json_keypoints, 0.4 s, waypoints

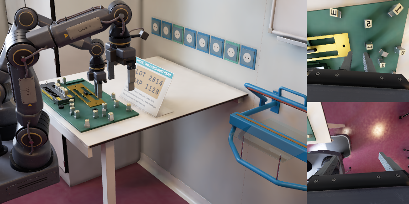R 294 -422 338, 0 0 -100, 0 -100 0, 110. L 469 55 82, 0 0 -100, -19 -98 0, 28. Base. Camera -364 -1476 818, 55 73 -41, 80 -60 1
{"right": {"points": [294.7, -421.6, 457.5, 294.4, -356.5, 337.6, 294.4, -486.5, 337.5]}, "left": {"points": [469.6, 54.1, 202.1, 464.7, 31.0, 82.0, 473.9, 78.3, 82.2]}, "base": [0.0, 0.0, 0.000]}

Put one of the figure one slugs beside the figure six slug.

{"right": {"points": [294.7, -422.1, 457.4, 294.5, -357.0, 337.5, 294.5, -487.0, 337.3]}, "left": {"points": [479.6, 17.5, 190.0, 479.1, -6.6, 70.1, 479.6, 41.5, 70.0]}}
